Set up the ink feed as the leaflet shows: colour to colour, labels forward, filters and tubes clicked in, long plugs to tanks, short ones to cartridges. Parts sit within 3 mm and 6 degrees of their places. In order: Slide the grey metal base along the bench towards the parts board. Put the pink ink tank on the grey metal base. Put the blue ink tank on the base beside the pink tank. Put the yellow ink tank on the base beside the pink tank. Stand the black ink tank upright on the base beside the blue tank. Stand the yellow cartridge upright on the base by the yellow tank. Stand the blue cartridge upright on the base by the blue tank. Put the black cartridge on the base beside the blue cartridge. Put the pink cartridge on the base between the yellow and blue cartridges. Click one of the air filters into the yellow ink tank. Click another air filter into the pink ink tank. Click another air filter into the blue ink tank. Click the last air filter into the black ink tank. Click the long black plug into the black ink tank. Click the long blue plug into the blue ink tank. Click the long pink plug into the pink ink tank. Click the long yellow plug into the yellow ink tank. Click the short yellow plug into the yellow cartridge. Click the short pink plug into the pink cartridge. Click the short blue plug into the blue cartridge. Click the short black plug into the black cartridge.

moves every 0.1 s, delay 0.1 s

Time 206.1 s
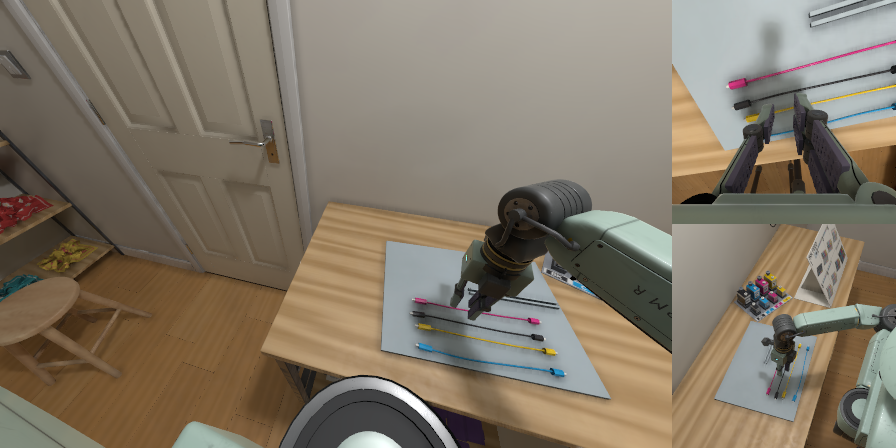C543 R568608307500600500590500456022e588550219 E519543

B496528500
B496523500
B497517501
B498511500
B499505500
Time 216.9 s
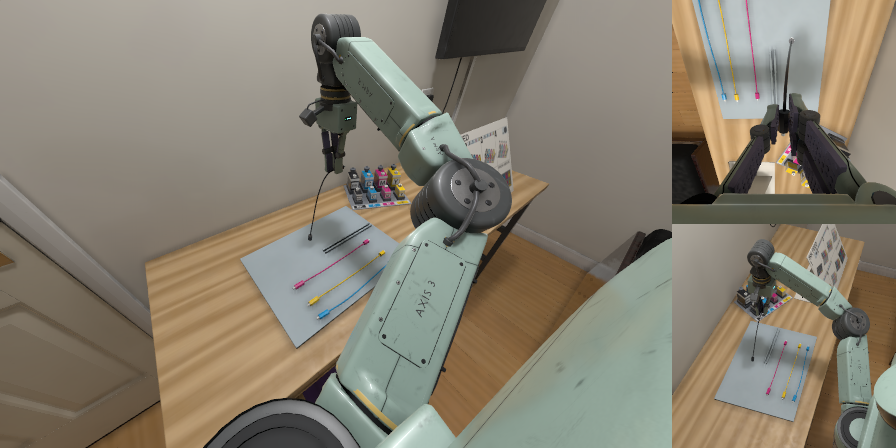C541 R502567382500600500439500579011e542546312 E468541

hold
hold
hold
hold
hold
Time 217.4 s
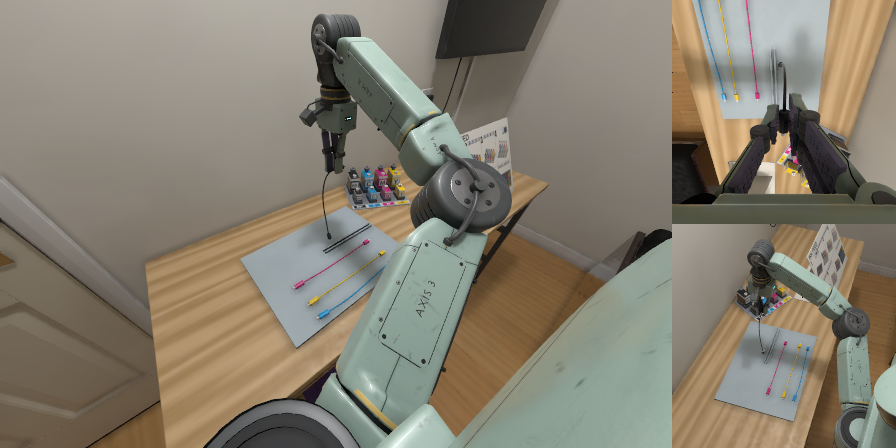C541 R502567382500600500439500579011e542546312 E468541

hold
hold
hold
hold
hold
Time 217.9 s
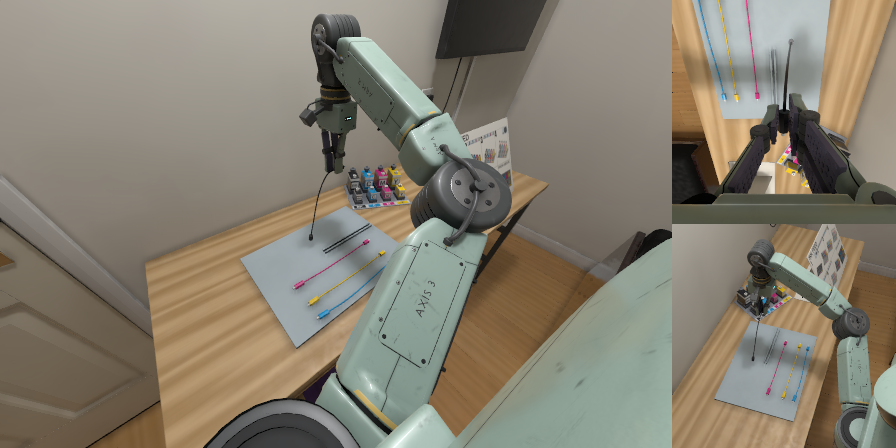C541 R502567382500600500439500579011e542546312 E468541

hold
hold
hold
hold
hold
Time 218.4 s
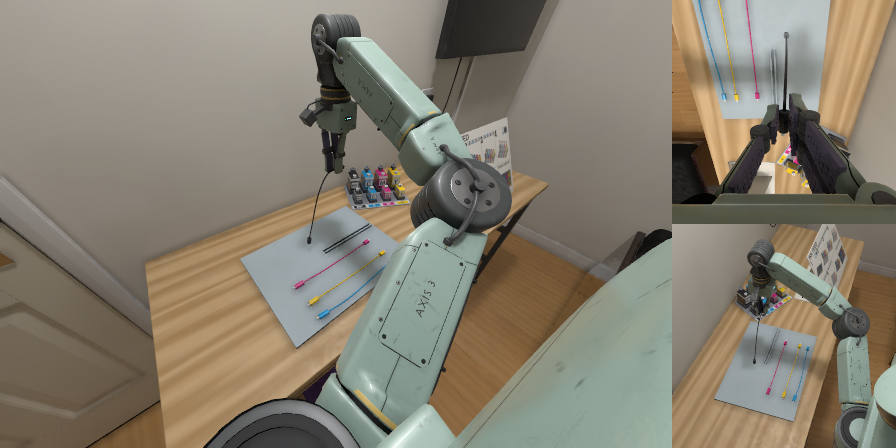C541 R502567382500600500439500579011e542546312 E468541

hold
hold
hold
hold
R499504501500499501500e501498498
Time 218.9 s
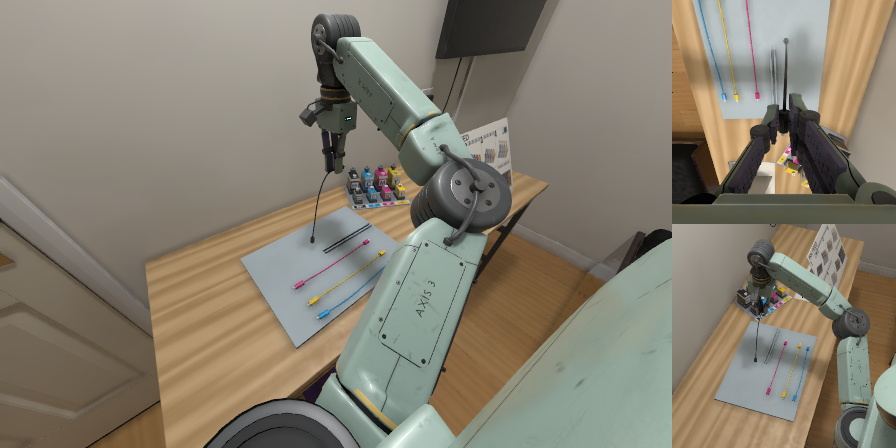C541 R502567382500600500439500579011e542546312 E468541

R498510502499498504500e504499496
R496515503498498508500e507501495
R494519505498498513500e509503495
R493520506497499517500e511505494
R493518505496501520500e512506493
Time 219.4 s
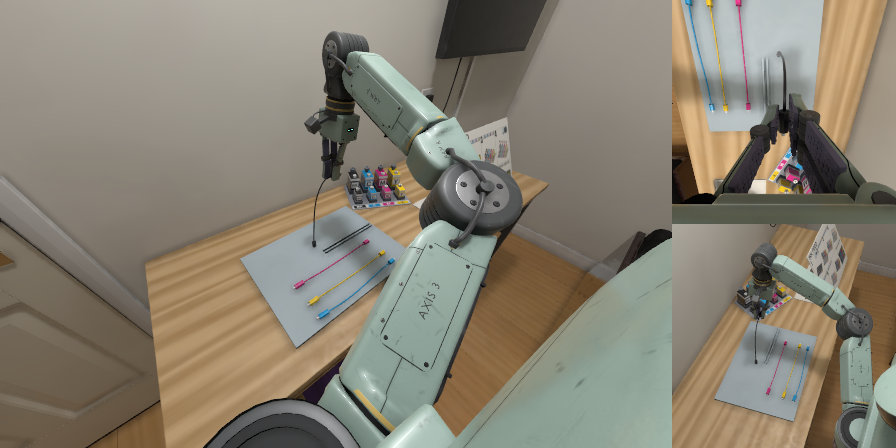C541 R499574384484599496437492577011e545547310 E468541

R493515506496505524500e515507491
R495509507496509528500e518510489
R499502510497514533500e525513482
R505495513499519537500e532516475
R514490516502524538500e538519466
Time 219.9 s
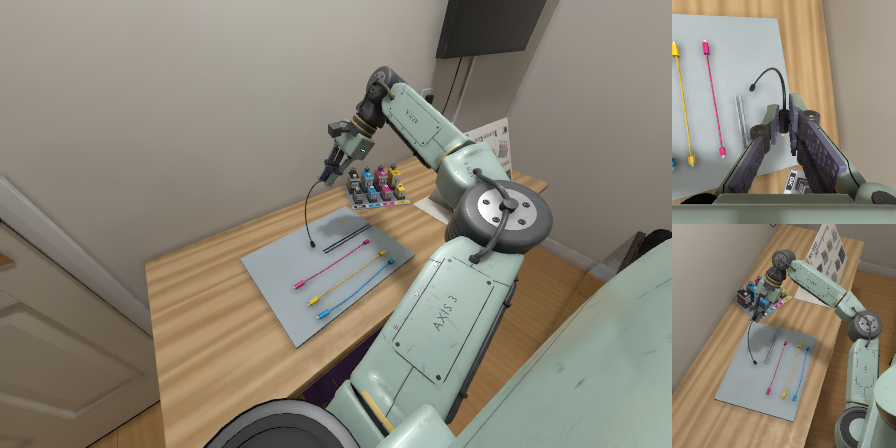C541 R498578388436577500463469588011e556552302 E468541

R522487517504526535500e539520459
R529486517506527531500e536518457
R534487516508526527500e531516457
R539490516510526523500e527517456
R543492515510526520500e523518459
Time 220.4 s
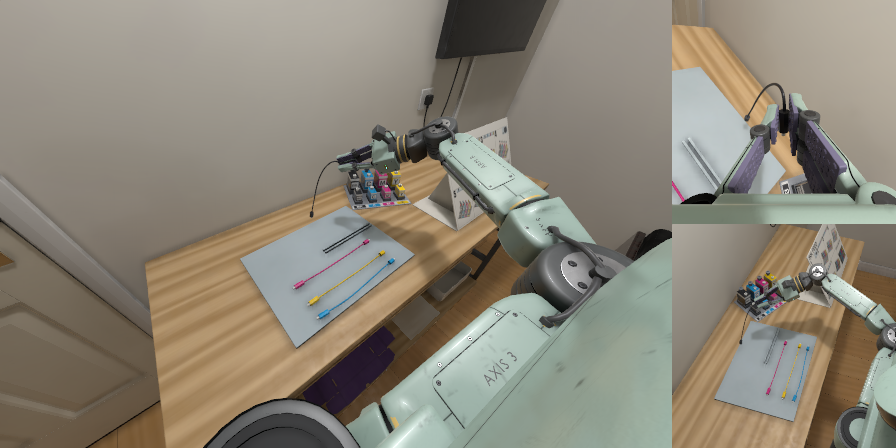C541 R512572397415533542525455586011e573561282 E468541

R546495512510524516500e519520462
R548498510510523513500e516522465
R545501507509520510500e512521472
R543503505508518508500e509519477
R536505503507515506500e507520480
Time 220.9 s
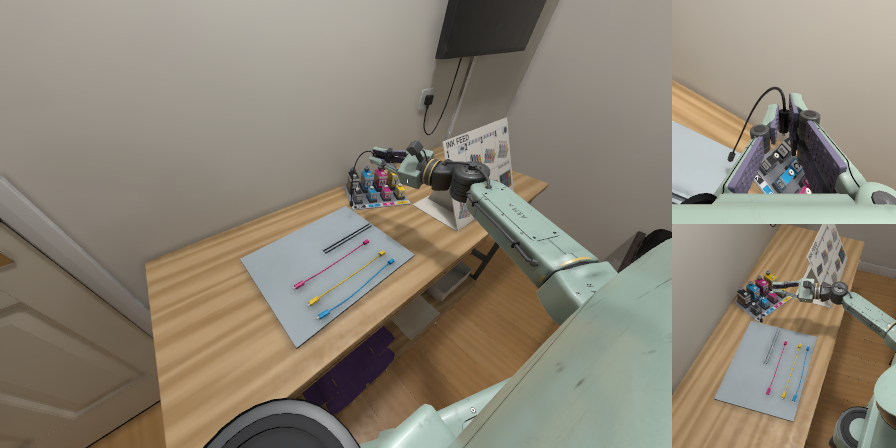C541 R536571402434506575564452560011e580571266 E468541

R527505502505511504500e504515487
R515502501502506502500e502508493
hold
hold
hold
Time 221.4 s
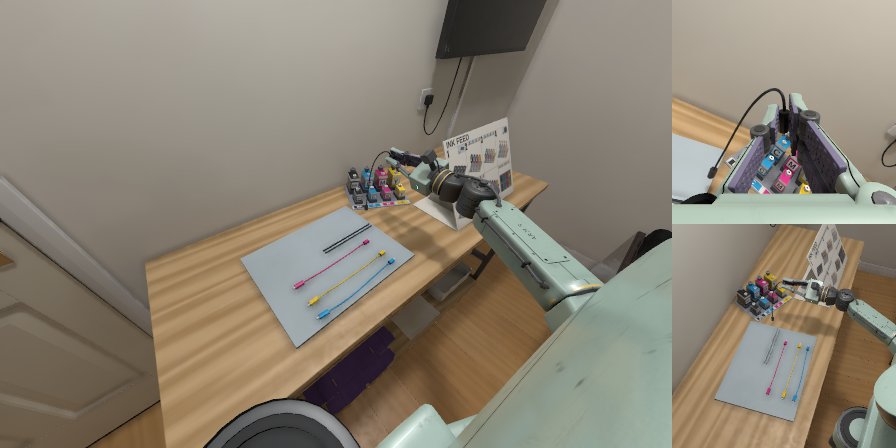C541 R543572402442500582572452551011e581575262 E468541

hold
hold
R501511499496500505500
R502523500492500511500
R502530500490500515500
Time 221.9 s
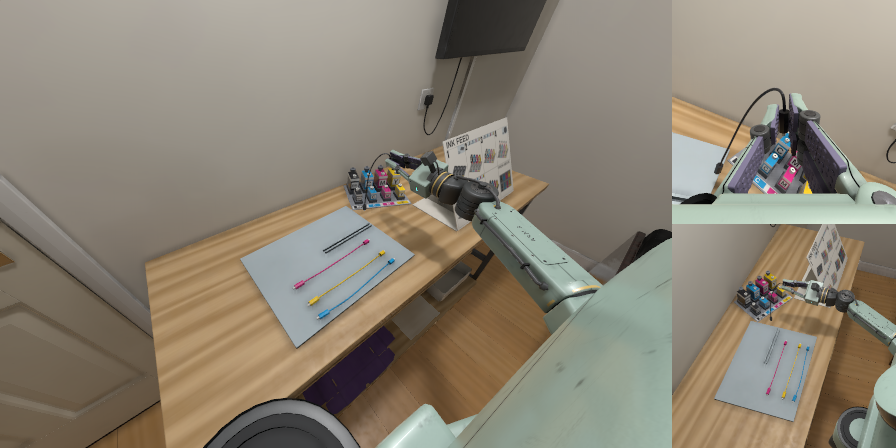C541 R544577402442500582575461553011e581577262 E468541

R502530502490500515500
R499531509490500514500
R496530518491500513500
R492530526491500512500e493510527
R490528532492500511500
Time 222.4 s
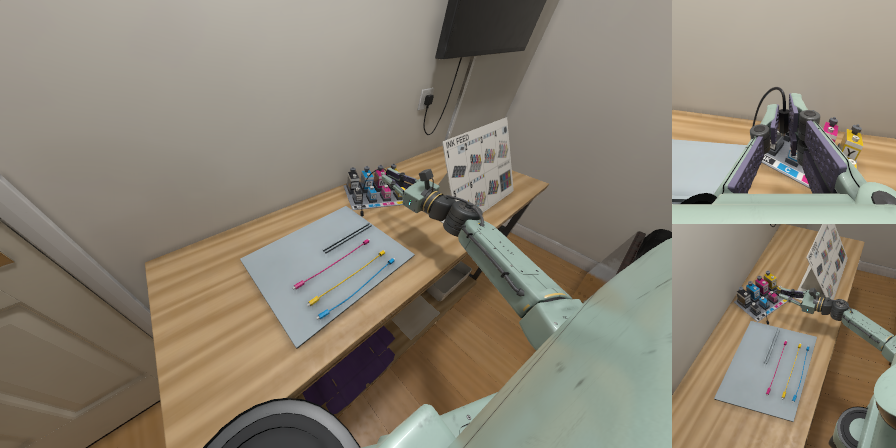C541 R543593409442500581581490558011e580585269 E468541

R485521536494501507500
R481514539496501504500
R479508541
R478505541
R478503540
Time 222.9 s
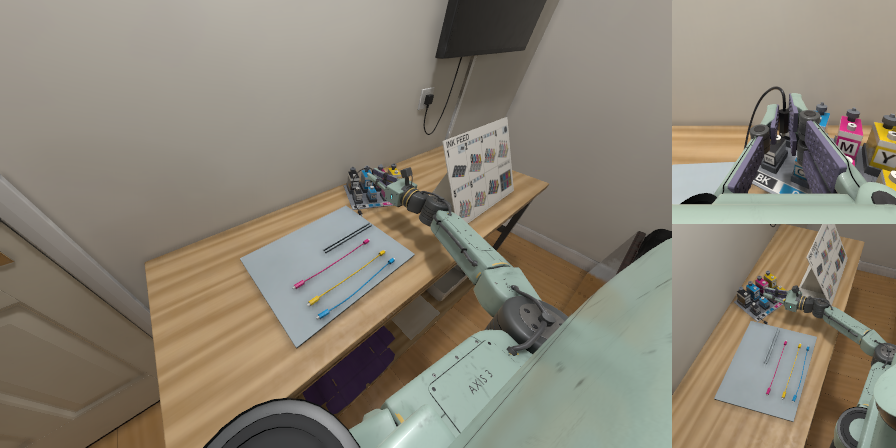C541 R533600429442500581581500558011e571589289 E468541

R479502538501501500500e475503538
R481501533e476502533
R484501527501501499500e479502526
R487500522e482502521
R490500517501500499500e484502518
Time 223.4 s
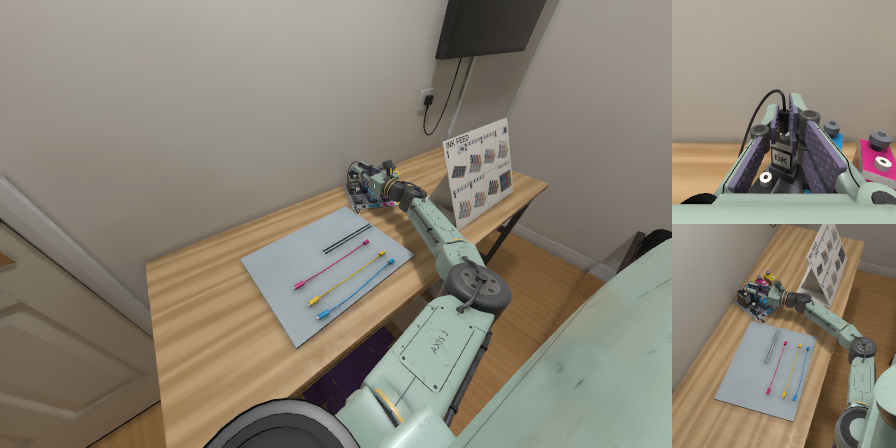C541 R524601445442500581581499558011e559590306 E468541

R495500509e491501510
Re497501504
hold
R500499500
hold
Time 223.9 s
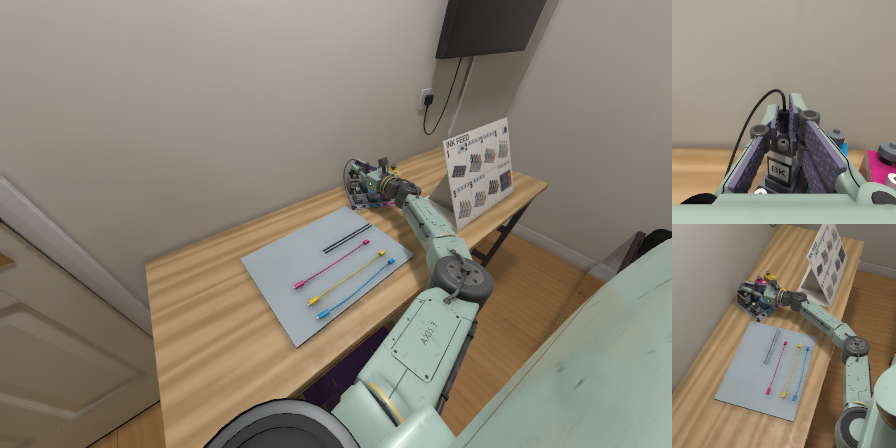C541 R522601448442500581581498558011e556591308 E468541

hold
R500502500501500500500
R500504500
R500506500501500501500
R500505500
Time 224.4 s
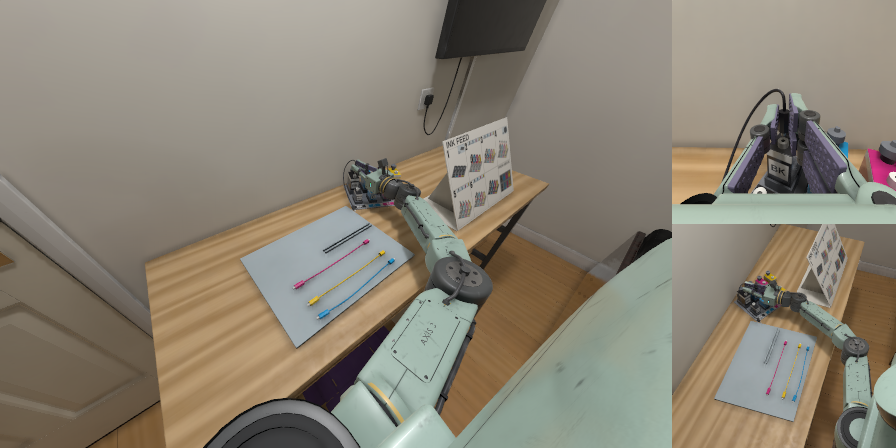C541 R522602448442499581581498558011e556593308 E468541

R500504500
hold
hold
hold
hold
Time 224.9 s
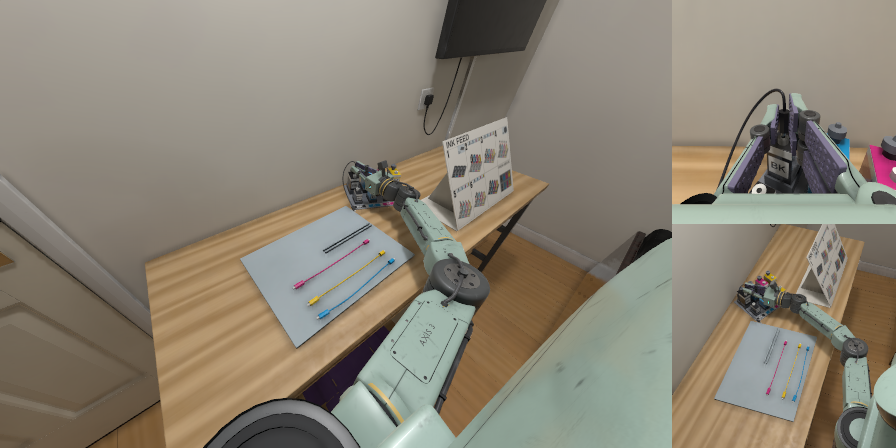C541 R522603448442498581581498558011e556594308 E468541

R500501500
R500502500
R500503500
R500503500
R500504500
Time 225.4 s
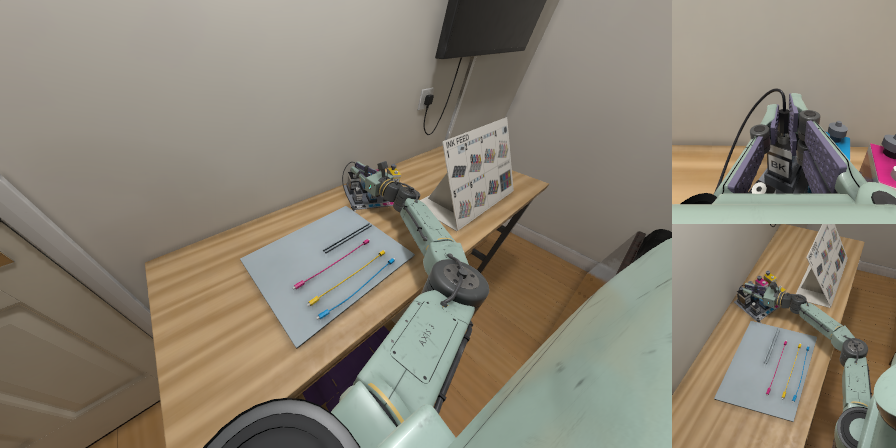C541 R522604448442498581581498558011e556594308 E468541

R500504500
R500505500
hold
hold
hold
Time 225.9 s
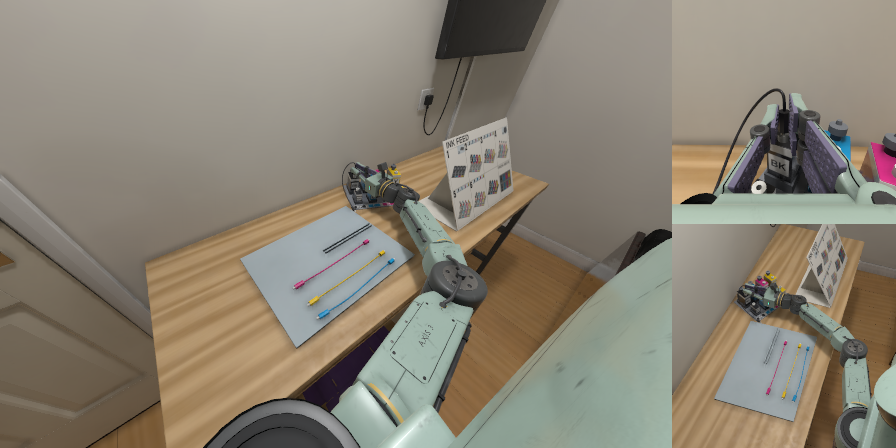C541 R522605448442497581581498558011e555595308 E468541

R500506500
R500508500
R500510500
R500510500499500499500
hold
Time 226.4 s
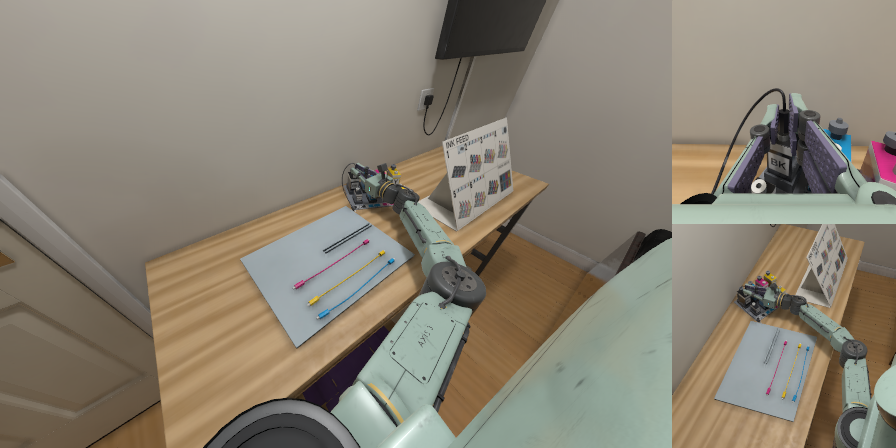C541 R522606448442497581581498558011e555596309 E468541

hold
R500504501
R500501501
R500499500
R500497500
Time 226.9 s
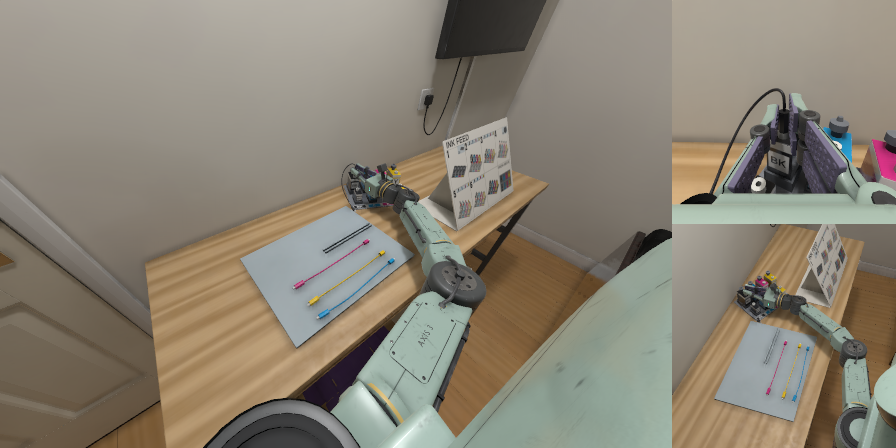C541 R522606448442498581581498558011e555595308 E468541

R500496500
hold
hold
hold
hold
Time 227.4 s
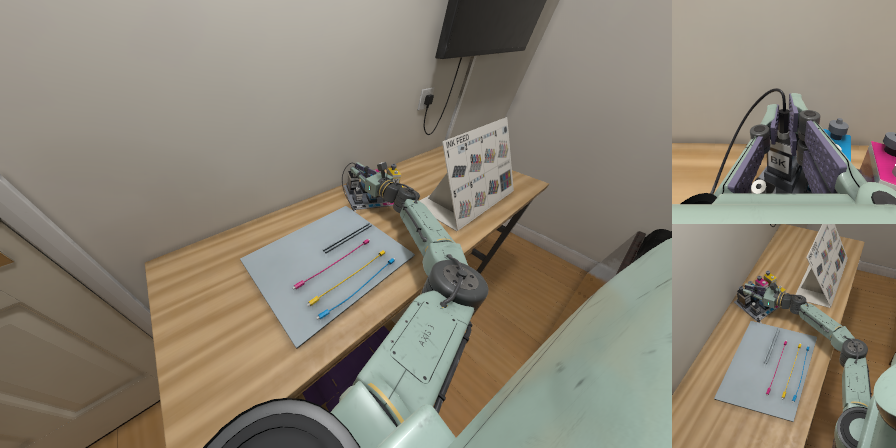C541 R522605448442498581581498558011e556595308 E468541

R500502500
R500503500500500500511
R500503500
hold
hold
R501500499
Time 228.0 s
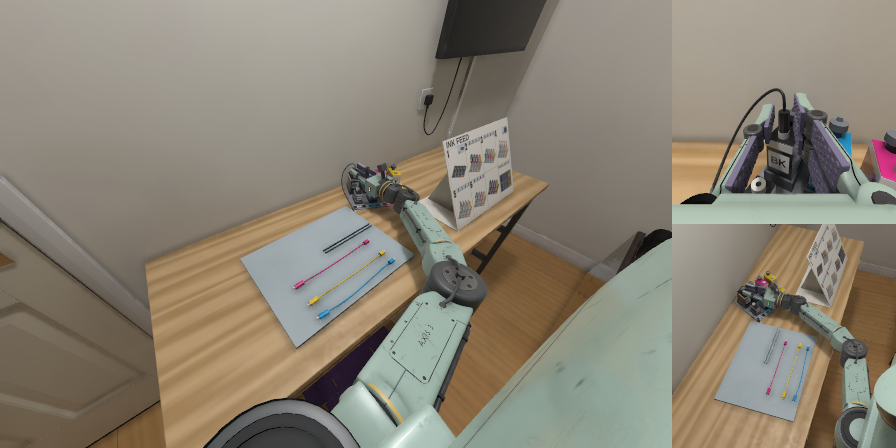C541 R522606448442498581581498558022e555595308 E468541

R505500492
R511499485e515497485
R517497478e520495479
R520492473e523493474
R522485468e526490468
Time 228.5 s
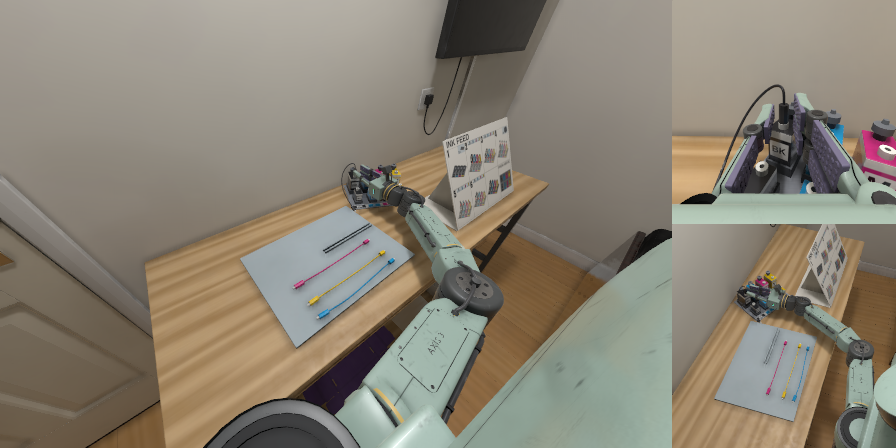C541 R527605441442498581581498558022e563594300 E468541

R524478466e526486465
R523470468e522480469
R520464472e518474472
R515466478e512476478
R512472483e509481482
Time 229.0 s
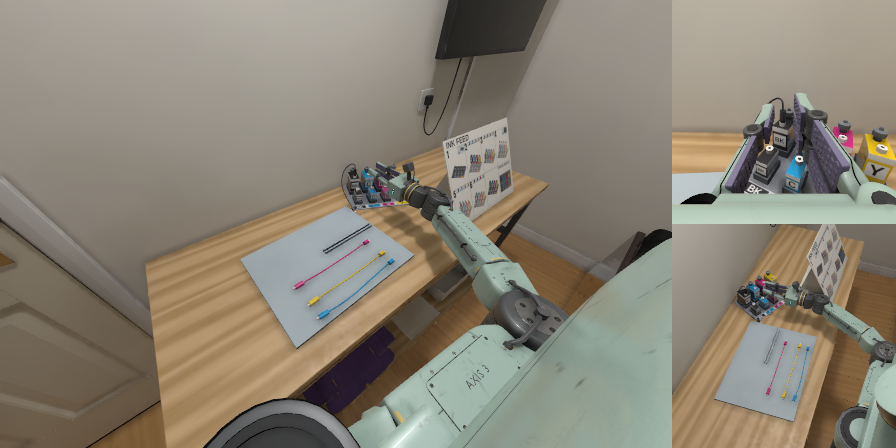C541 R539590425442499582582498558022e574582284 E468541

R506481491e504488491
R502497497e501498497
Re500500500
hold
hold
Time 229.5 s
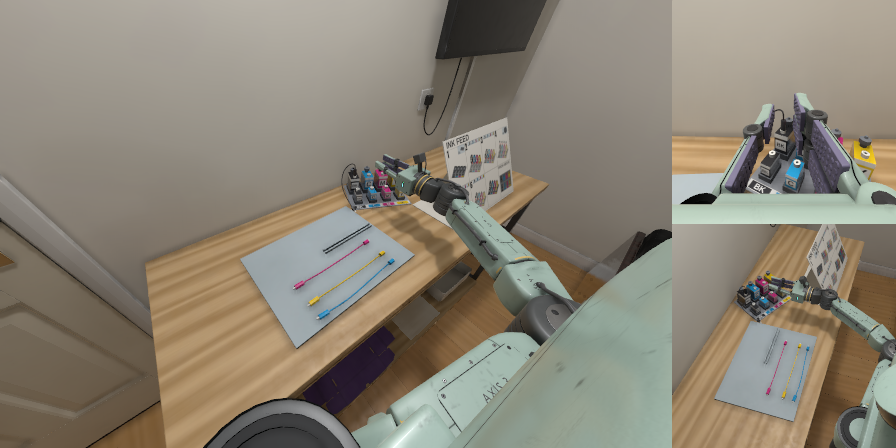C541 R541586421442499581581498558022e575581281 E468541

hold
hold
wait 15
R497502492494501496500
R493504484488502492500
R491503479485503490500
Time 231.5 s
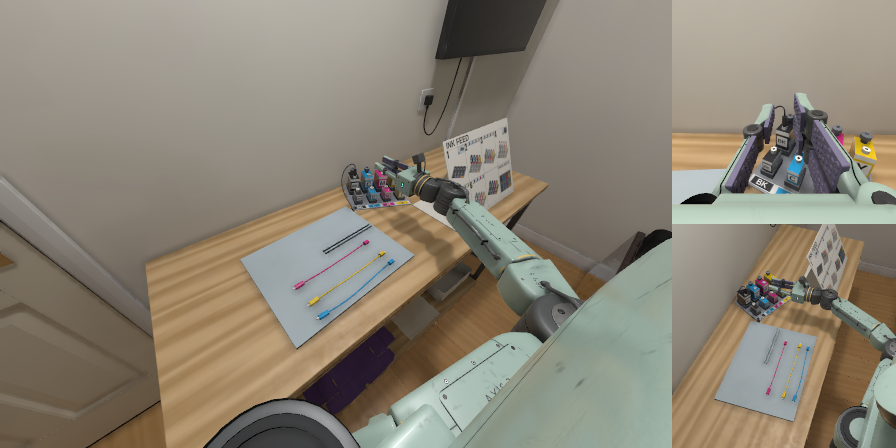C541 R540587418443508582582498557022e576573278 E468541

R491506479484504490500e503472481
R492507480484505490500e507504481
R493506479484506490500e509528484
R492504477483508489500
R494505476481510489500e504514492
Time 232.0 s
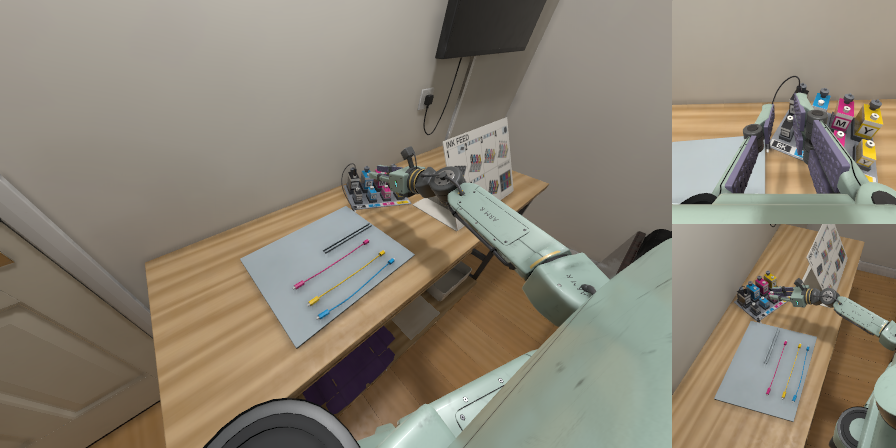C541 R535589408453538580586499551022e578566269 E468541

R492503477483510490500
R495509480483510492500e502530506
R492506478483509493500
R493509478484510495500e497543520
R492507478484510494500
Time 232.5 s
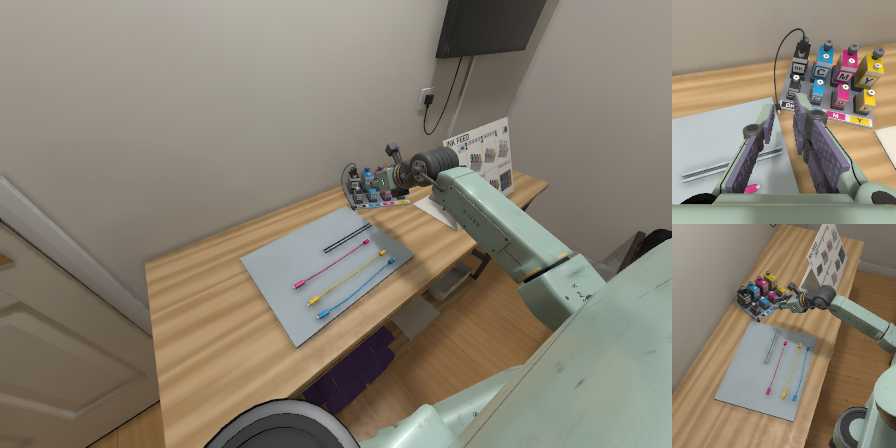C541 R530591396473566571593498537022e579575272 E468541

R492509478484512496500
R491506477484512496500
R490507477484511497500
R490508478484511497500e489536533
R490508477485512498500e488547537
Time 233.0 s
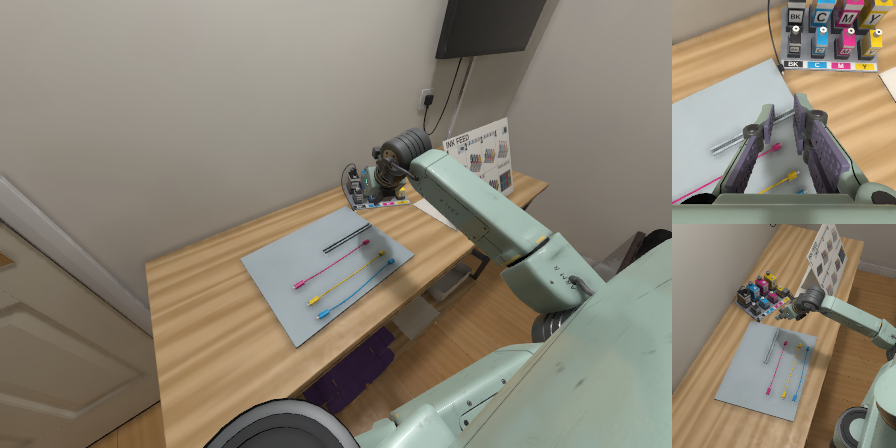C541 R526594384492584554599499517022e576575280 E468541

R491510477485513499500
R491506476486513499500
R489507474486513500500
R489508475486513501500e496480505
R489508475486514501500e497472501
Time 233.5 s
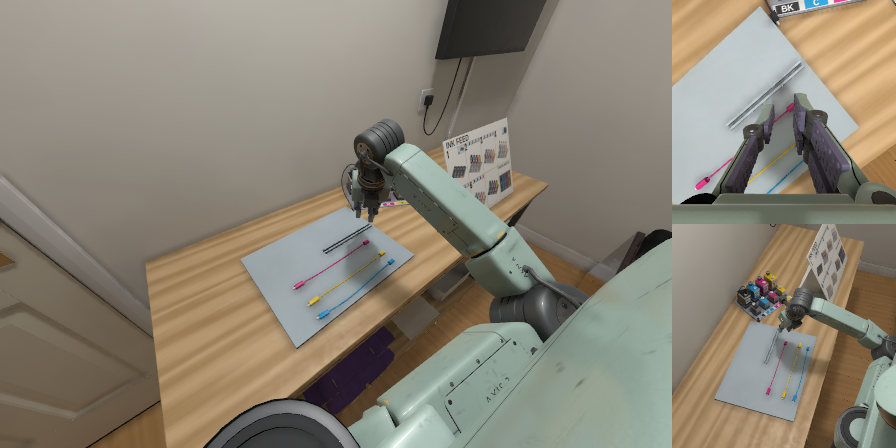C541 R521599371502595532600500493022e572575287 E468541

R489508473487515502500e497467497
R488508473488515503500e498475496
R488509472489515503500e498476494
R487509472490515504500e498477493
R487510470490516504500e500486493
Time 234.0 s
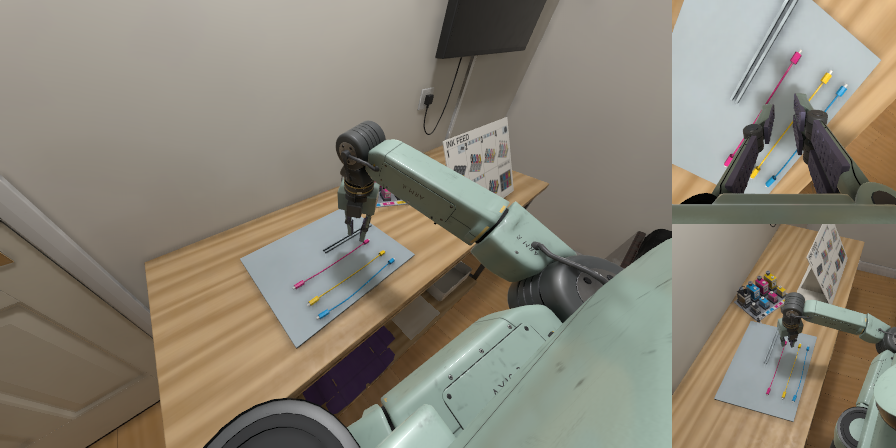C541 R514603357504599511594500465022e571560284 E468541

R486510469492517504500
R485512468493517504500
R484513465496518503500
R484514463498518502500
R482515460499519501500
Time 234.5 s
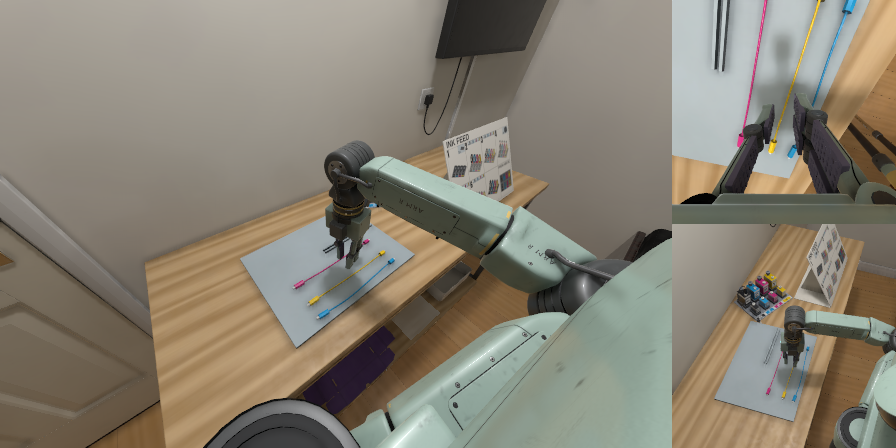C541 R506610339500600501578500437022e573559278 E468541

R482516459499518501500
R482516461499516500500
R484516464499513500500
R487514472500510501500
R491513479500507501500
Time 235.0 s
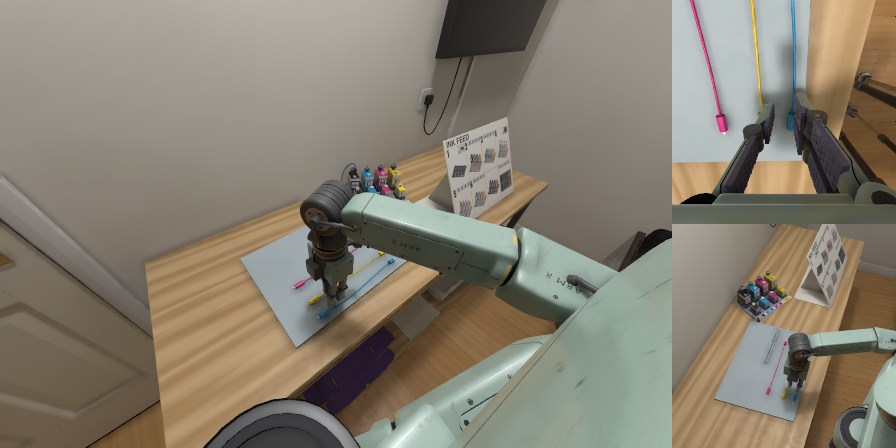C541 R498618320500600501558500419022e575557272 E468541

R495508489
hold
hold
hold
hold
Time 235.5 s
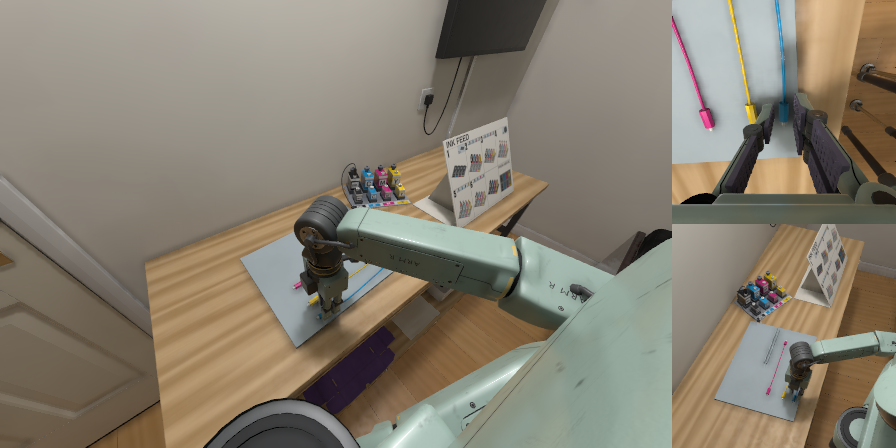C541 R497620317500600501556500417022e575557272 E468541

R500502501
R501506501
R501510500
R500511500500499500500
R500510500
R500509500
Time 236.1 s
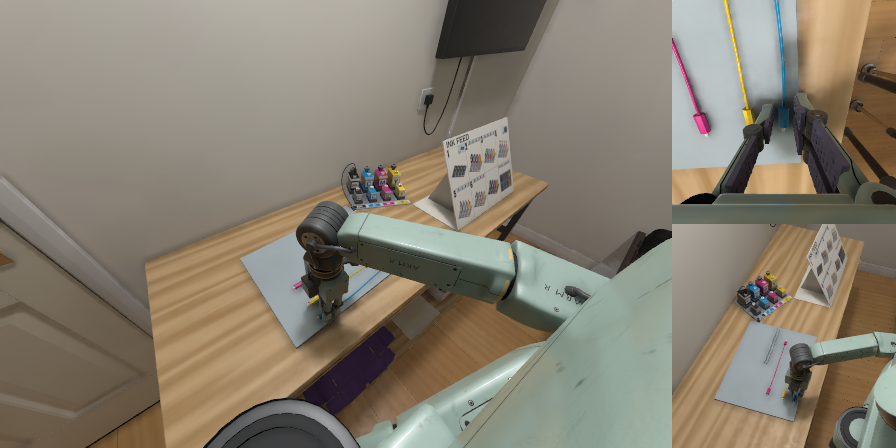C541 R497624317500600500557500418022e576559273 E468541

R500506500
R500503500
hold
R500502500500500500485
hold
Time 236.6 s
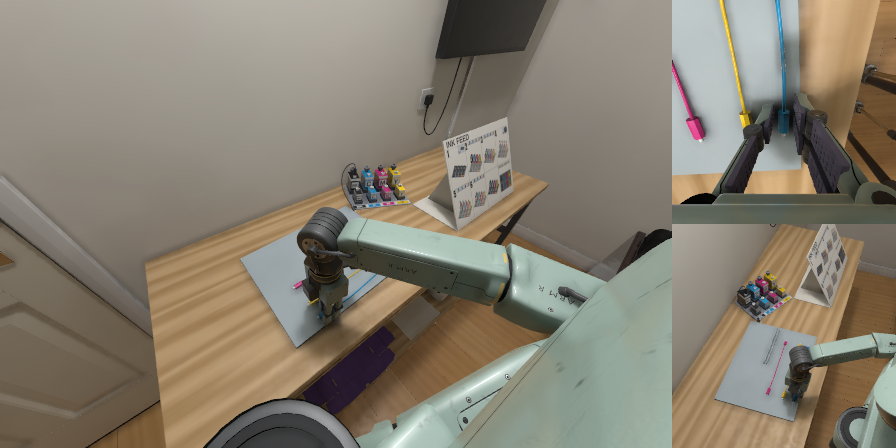C541 R497626317500600500557500418021e576560273 E468541

hold
hold
hold
hold
hold
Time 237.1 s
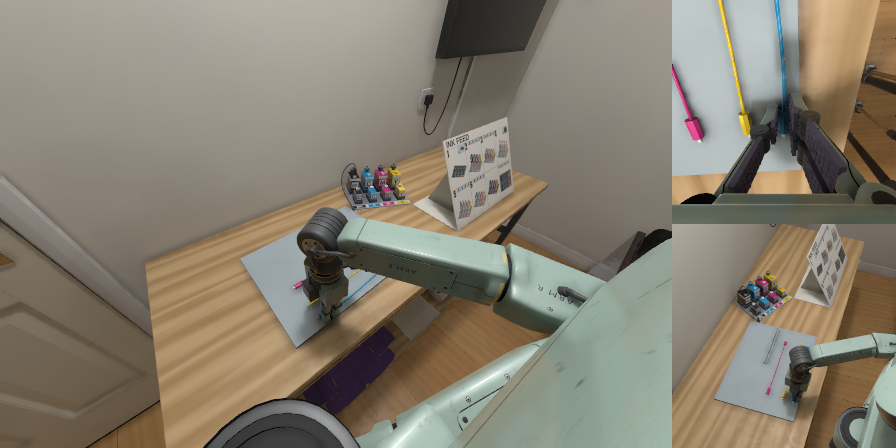C541 R497626317500600500557500418011e576560273 E468541

hold
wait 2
R499488501e500497499
R499474501e499493498
R500459500
R501451499
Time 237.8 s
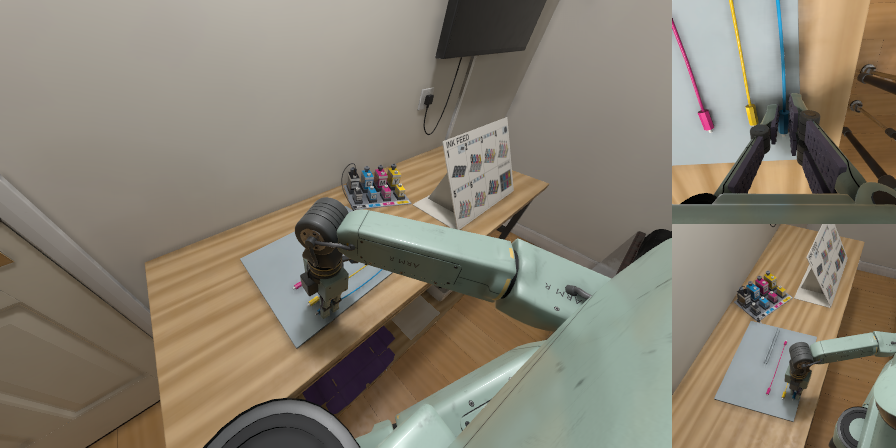C541 R497617317500600501557501418011e575557272 E468541

R501446500
R500443500
R500443500
R501444502499499500500e492487506
R505454507499496500500e494496512
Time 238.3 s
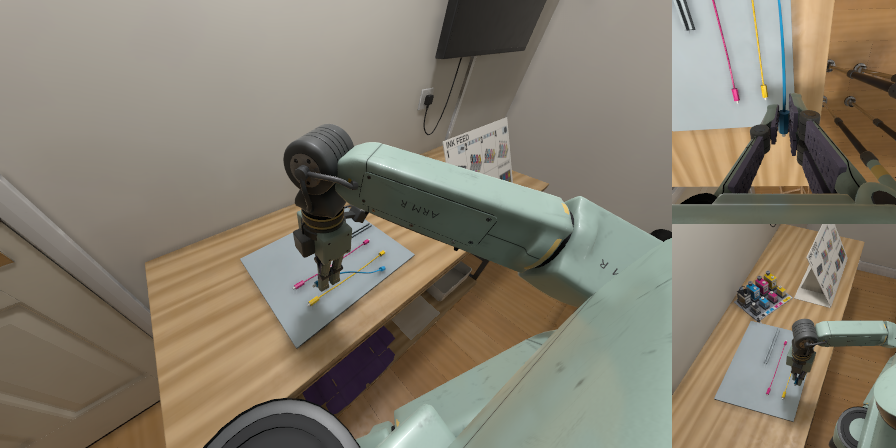C541 R497588318500600501557501418011e572546270 E468541

R509465514499491500500
R514477523499486500500
R518483530500482500500e496502512
R520488533500481499500e495498509
R520489533501481499500e494492505
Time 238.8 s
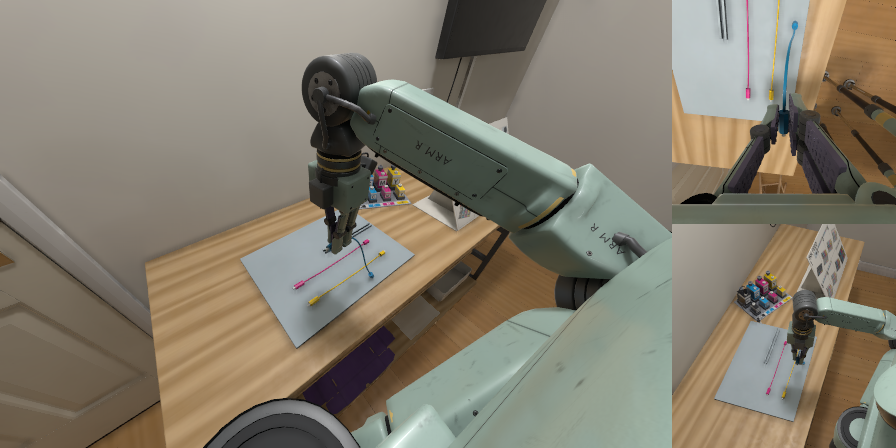C541 R505575330499600499576500435011e570546276 E468541

R520490533501481499500e495496508
R520491534501480500500e495500512
R520493534501480500500e494500513
R520493533501480499500e493495510
R520493533501480499500e492497512
